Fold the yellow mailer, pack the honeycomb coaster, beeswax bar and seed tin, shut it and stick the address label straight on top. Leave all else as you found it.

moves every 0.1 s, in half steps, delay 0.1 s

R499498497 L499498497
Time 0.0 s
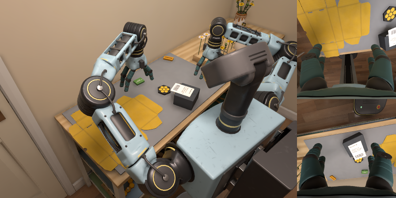C543 R573650465500600500419500442112t519434631i519566631m481566631r481434631e642613437 L487639431500600500581500559111t519566631i519434631m481434631r481566631e462597359

R499492497 L499494497
R499480497e497480501 L500480496e501484503
R499462497e499462502 L500462496e502464501
R500446496e497448501 L500446496e502450501
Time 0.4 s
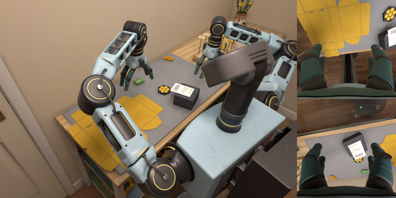C543 R573648466500600500419500442112t519434631i519566631m481566631r481434631e642612437 L487637431500600500581500559111t519566631i519434631m481434631r481566631e462596359

R500440496e497446501 L499442497e503448502
R500446496e497448501 L499446497e501452503
R499460497e499454502 L499460497e499456502
R499478497
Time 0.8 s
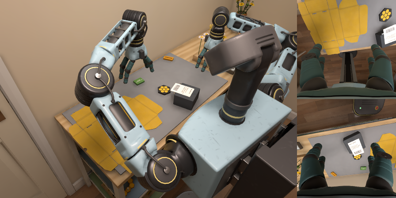C543 R573638465500600500419500442112t519434631i519566631m481566631r481434631e642603437 L487627431500600500581500559111t519566631i519434631m481434631r481566631e463587359

hold
hold
hold
hold
B500501502
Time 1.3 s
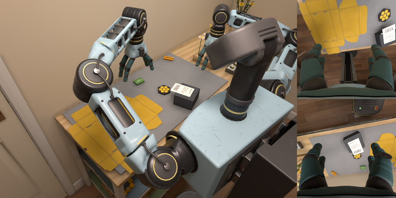C543 R573637465500600500419500442112t519434631i519566631m481566631r481434631e642599437 L487626431500600500581500559111t519566631i519434631m481434631r481566631e462584359

B498508513
L498498496 B495519530
B492528544
B491531549
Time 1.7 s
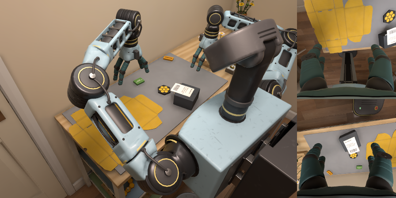C543 R563637463500600499422499437112t519434631i519566631m481566631r481434631e635599437 L479626423499600499577501563111t519566631i519434631m481434631r481566631e459584351

B492527542
B495517526
hold
hold
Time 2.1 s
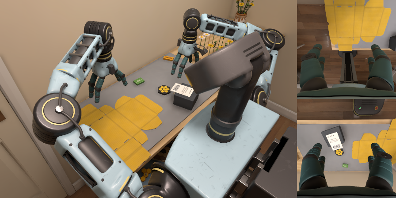C543 R541636451501600501430501429112t519434631i519566631m481566631r481434631e615599436 L461626402501600501570499571111t519566631i519434631m481434631r481566631e451584330

hold
hold
hold
hold
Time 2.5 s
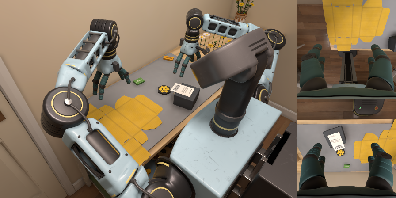C543 R544637454500600499429500429112t519434631i519566631m481566631r481434631e616599436 L464626406500600500570500571111t519566631i519434631m481434631r481566631e451584330

hold
hold
hold
hold
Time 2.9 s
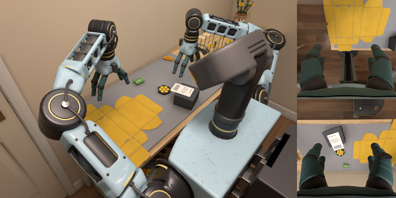C543 R543637453500600500429500429112t519434631i519566631m481566631r481434631e616599436 L464626405500600500570500571111t519566631i519434631m481434631r481566631e451584330

hold
hold
R499500497
R496504500501502503500
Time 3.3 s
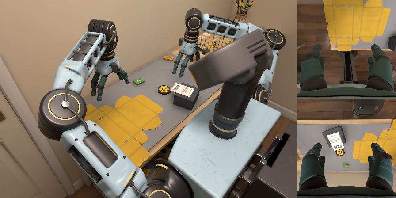C543 R543637453500600500429500429112t519434631i519566631m481566631r481434631e616599436 L463626405500600500570500571111t519566631i519434631m481434631r481566631e451584330

R486512503501506506500
R476518504504510509500
R465526507504512512500e490510508
R456532506505516515500e488516511
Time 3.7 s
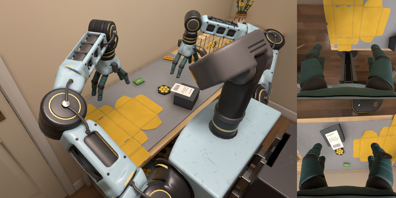C543 R540639454496600501427498432112t519434631i519566631m481566631r481434631e615600436 L464626405500600500570500571111t519566631i519434631m481434631r481566631e451584330

R448540508505518519500e488518511
R440546510504522524500e488518511
R433552510503526530500e487528513
R426556508501528533500e487530513
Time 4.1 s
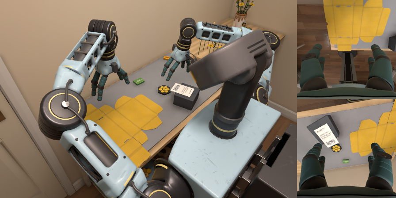C543 R530647456486599504420491441112t519434631i519566631m481566631r481434631e613602438 L463626405500600500570500571111t519566631i519434631m481434631r481566631e451584330

R421558505498530537500e487534513
R417560500495530542500e488538511
R414560494493532545500e491544511
R415558489488532549500e492548509
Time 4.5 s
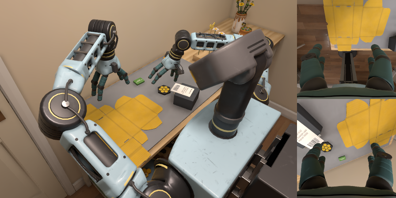C543 R516657457465594507414472457112t519434631i519566631m481566631r481434631e610608441 L463626405500600500570500571111t519566631i519434631m481434631r481566631e451584330

R416554483483532553500e496550507
R419550475477532556500e501552503 Le501502503
R425546465470530559500e503554499 Le501502503
R433538456465528561500e508556495
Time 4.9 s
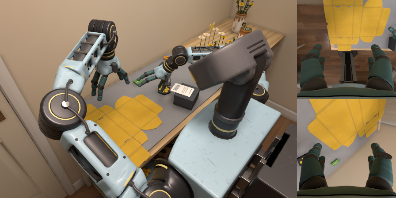C543 R500667455440580507421442478112t519434631i519566631m481566631r481434631e609616442 L463626405500600500570500571111t519566631i519434631m481434631r481566631e451584330

R443528451459524562500e512558491
R453516443455520564500e515558488
R463500435453514568500e517554484
R470476423452506574500e516556482
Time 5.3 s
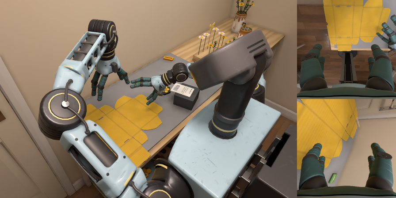C543 R489671446415553501447415507112t519434631i519566631m481566631r481434631e610626441 L463626405500600500570500571111t519566631i519434631m481434631r481566631e451584330

R481448401453488579500e515556479
R496424370459468581500e514558478
R514412344469448577500e509566475
R530412342478442569500e506574468
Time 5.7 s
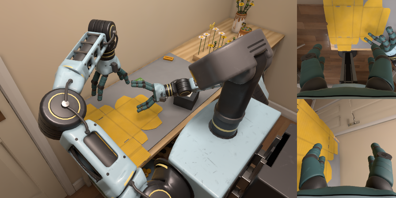C543 R486661428402508484488405529112t519434631i519566631m481566631r481434631e614636438 L463626405500600500570500571111t519566631i519434631m481434631r481566631e451584330

R541422363488448561500e505582458
R544436398498462553500e509586447
R545450439503478544500e515586434
R548466471507492538500e523580425
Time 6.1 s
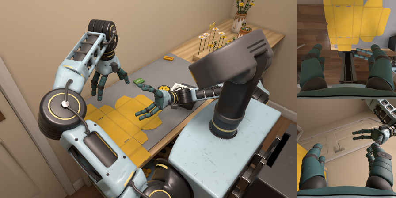C543 R492647406414472458513407535112t519434631i519566631m481566631r481434631e615649431 L463626405500600500570500571111t519566631i519434631m481434631r481566631e451584330

R551484494511502528500e531570416
R555504510513510520500e538556408
R557520521515516510500e541542403
R560536528518520502500e544528403
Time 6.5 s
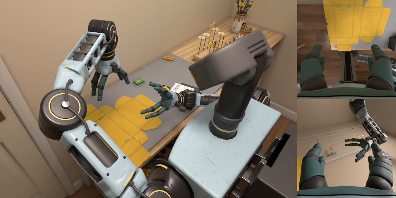C543 R502644405418462457528408528112t519434631i519566631m481566631r481434631e621661417 L463626405500600500570500571111t519566631i519434631m481434631r481566631e451584330

R563548532519522493500e546516404
R563556532517520487500e543506409
R564562530517520480500e539496414
R565564528515518476500e537488422
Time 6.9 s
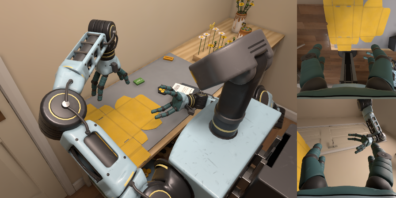C543 R513653411412470464526405515112t519434631i519566631m481566631r481434631e629664400 L464626405500600500570500571111t519566631i519434631m481434631r481566631e451584330

R565562524514518473500e534482430
R560558521513516475500e530480441
R556552516510512476500e524480449
R548544513509510478500e518480459
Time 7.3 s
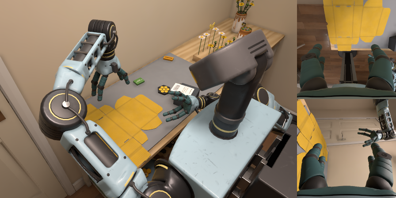C543 R524665416405487472512401505112t519434631i519566631m481566631r481434631e636661386 L464626405500600500570500571111t519566631i519434631m481434631r481566631e451584330

R540534508507508481500e515482469
R527524505506506487500e511486479
R516514501503502492500e505494489
R507504500
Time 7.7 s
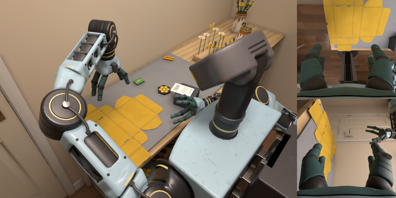C543 R531671418403499476501400500112t519434631i519566631m481566631r481434631e639658380 L464626405500600500570500571111t519566631i519434631m481434631r481566631e451584330

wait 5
R500498496
hold
R500498496
R500498496
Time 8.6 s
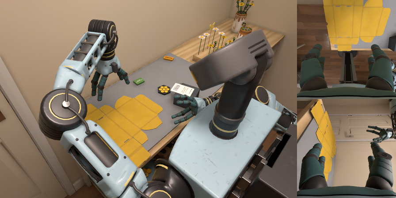C543 R531671418403500475500400500112t519434631i519566631m481566631r481434631e639658379 L463626405500600500570500571111t519566631i519434631m481434631r481566631e451584330

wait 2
R499506497t500507500i500493500m500493500r500507500 L481510512506500506500t500493500i500507500m500507500r500493500
R499514497t500512500i500488500m500488500r500512500 L463524526513500513500t500488500i500512500m500512500r500488500
R499518497t500511500i500489500m500489500r500511500 L449540537517500518500t500488500i500512500m500512500r500488500
R499520497t500511500i500489500m500489500r500511500 L445552539519500519500t500489500i500511500m500511500r500489500
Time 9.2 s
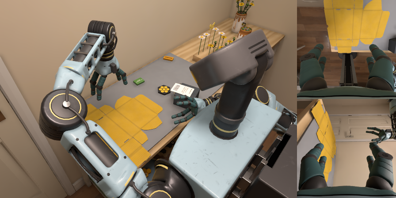C543 R531672417403500475500400500103t519441631i519560632m481560632r481440632e639658379 L461628407497600503570500571103t519559631i519440631m481440631r481560631e451585330

R499520497t500511500i500489500m500489500r500511500 L446562537519500519500t500489500i500511500m500511500r500489500
R499520497t500511500i500489500m500489500r500511500 L447572536519500519500t500490500i500511500m500511500r500489500
R501520498t500511500i500489500m500489500r500511500 L447580536519500519500t500496500i500506500m500506500r500493500
R502520497t500511500i500489500m500489500r500510500 L447588536519500519500t500485499i500524498m500524498r500476498
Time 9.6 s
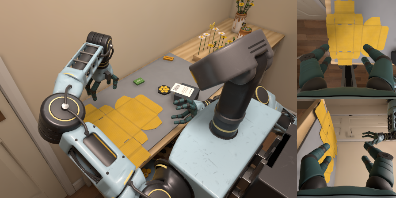C543 R531676417403500475500400500076t519455631i519547632m481547632r481453632e638659379 L451638415486598513570500571076t519545631i519453631m481453631r481547631e449589331

R500520496t500511500i500489500m500489500r500511500 L449596537519500519500t500496500i500505500m500505500r500495500
R499520497t500512500i500489500m500489500r500511500 L450602535521500520500t500485498i500523496m500523496r500478496
R501520498t500512500i500488500m500488500r500511500 L453608534521500520500t500506500i500492500m500492500r500509500
R501518498i500488499m500488499r500512499 L454612533521500520500e495546516
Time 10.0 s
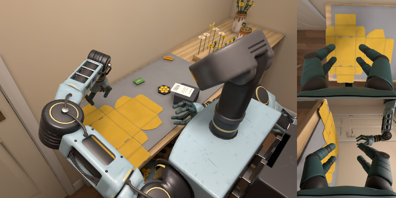C543 R531680417403500475500400500050t519469632i519534632m481534632r481465632e637660379 L441655422475594523570501572051t519535631i519468631m481468631r481532631e446596333

R501520498t500506499i500494499m500494499r500507499 L457618532520500517500r500513501e501548522
R499520497i500494500m500494500r500506500 L458624530520502517500i500493500m500493500e503558525
R499520497t500503499i500497499m500497499r500503499 L459630529519502519500
R499518497t500509497i500487496m500487496r500513496 L465626526519500519500
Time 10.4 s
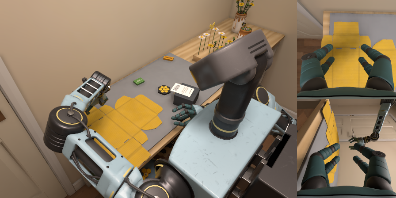C543 R531684417403500475500400500031t519478631i519525631m481525631r481475631e636662379 L433675428465588534570500572066t519542631i519459631m481459631r481541631e446605336

R499512497t500503500i500495499m500495499r500506499 L479588515515500514500
Rt500507498i500486496m500486496r500514496
Rt500495502i500504502m500504502r500496502
hold
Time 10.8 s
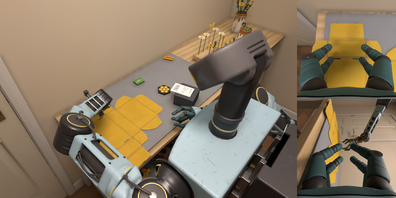C543 R531686417403500475500400500016t519484630i519515629m481515629r481485629e635663379 L428692432458581541570500572067t519542631i519458631m481458631r481541631e448614340

Rt500495502 L499500497
L499504497
L498522499
L499540497
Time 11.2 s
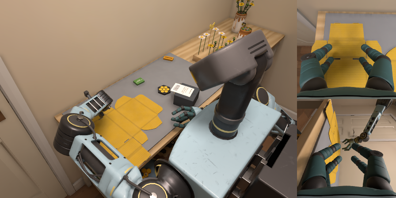C543 R531686417403500475500400500025t519479631i519520631m481520631r481480631e635663379 L428693432458581541570500571067t519542631i519458631m481458631r481541631e448614340

L499548497
L499544497
L501528498
hold
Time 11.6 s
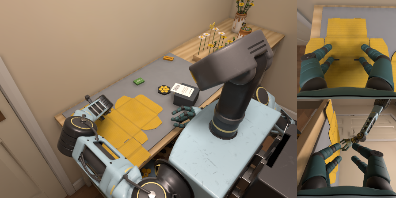C543 R531686417403500475500400500025t519479631i519520631m481520631r481479631e635663379 L428700432458581541570500572067t519542631i519458631m481458631r481541631e449619342

L504506493498498499500r500501500
L509504489497496498500
L521502478494488494500
L536502466492482490500
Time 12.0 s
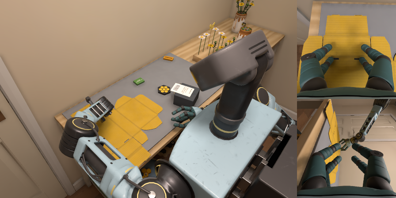C543 R531686417403500475500400500025t519479631i519520631m481520631r481479631e635663379 L428701432458581540569500572067t519542631i519458631m481458631r481542631e449620342

R502498497 L547502454490476486500
L554502451488474485500
L555504449489472484500
L556504452489472484500
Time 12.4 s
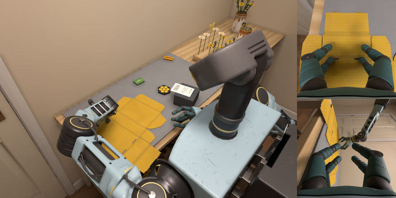C543 R531686417403500475500400500025t519479631i519520631m481520631r481479631e636662379 L435702425459586531560500580067t519542631i519458631m481458631r481542631e448618341

L557504453490470482500
L557504458490472482500
L541504469492480486500
L523502481
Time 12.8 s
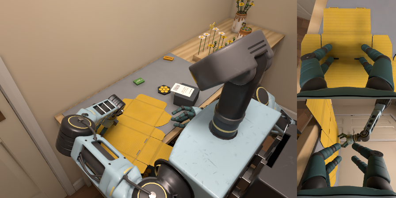C543 R531686417403500475500400500025t519479631i519520631m481520631r481479631e635662379 L445702417463591519545500589067t519542631i519458631m481458631r481542631e448616341

hold
L503502495
hold
B499500500
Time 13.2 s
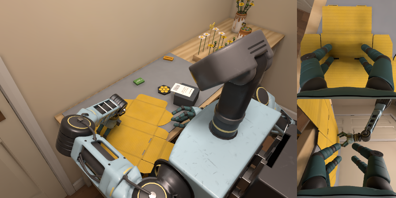C543 R531686417403500475500400500025t519479631i519520631m481520631r481479631e636662379 L447702415466593516541500591067t519542631i519458631m481458631r481542631e448616341

B490500500
B475501501
Lm500500501 B461501501
Lr500498501 B456501501
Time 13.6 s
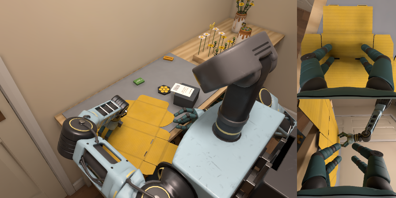C543 R535687413403500475500400501025t519479631i519520631m481520631r481479631e639662375 L451702411466593515541500591067t519542631i519458631m481460631r481544631e451616337

Lm500498501 B461501501
Lr500498501 B475500501
Lr500499500
Lm500500499
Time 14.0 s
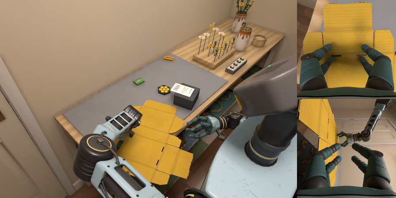C543 R547686401403499475501400500025t519479631i519520631m481520631r481479631e650663364 L463702398465593516541500591067t519542631i519458631m481458632r481542632e463617325

hold
hold
Lm500502500r500502500
hold
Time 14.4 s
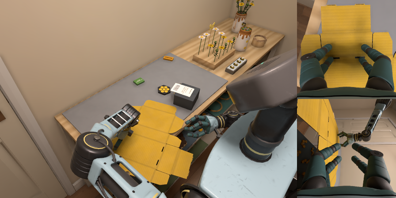C543 R545686403403500475500400500025t519479631i519520631m481520631r481479631e650663365 L462702400467593516541499591067t519542631i519458631m481457631r481541631e462616325

hold
L500500500500500500500
Re500500500 Lr500501501e492524490
L501500498e485552479
Le486574477
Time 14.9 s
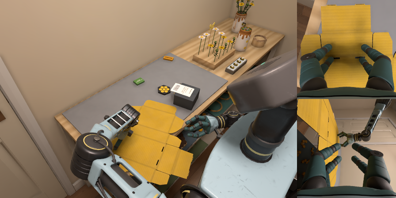C543 R545686402403500475500400500025t519479631i519520631m481520631r481479631e650663364 L462702400467593516541499591067t519542631i519458631m481458631r481542631e462617325

Le491584476
Lr500501500e499588476
Lr500501500e506588475
Le514588478
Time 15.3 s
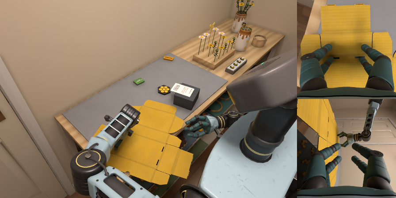C543 R545686402403500475500400500025t519479631i519520631m481520631r481479631e650662364 L462702400467593516541499591067t519542631i519458631m481458631r481542631e460631320

Le518574483
L498500496
hold
hold
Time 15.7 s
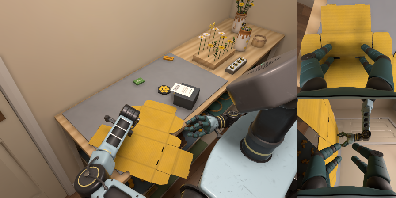C543 R545686402403500475500400500025t519479631i519520631m481520631r481479631e650662364 L462702400467593516541499591067t519542631i519458631m481458631r481543631e462643317

Lr500499500
hold
L499498497t500496500i500504500m500504500r500496500
L499474497t500488500i500512500m500512500r500488500
L499444497t500488500i500512500m500512500r500488500
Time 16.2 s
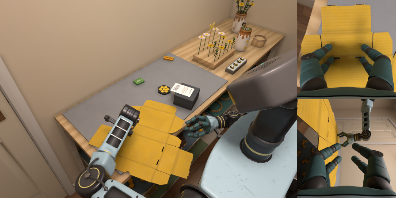C543 R545686402403500475500400500025t519479631i519520631m481520631r481479631e650662364 L462702400467593516541499591064t519540631i519460631m481460631r481542631e462644317

L504424493504502498500t500488500i500512500m500512500r500488500
L507422485506502494500t500488500i500512500m500512500r500488500
L512440470510506487500t500495500i500505500m500505500r500489500
L517460454517508480500t500495500i500505500m500505500r500495500
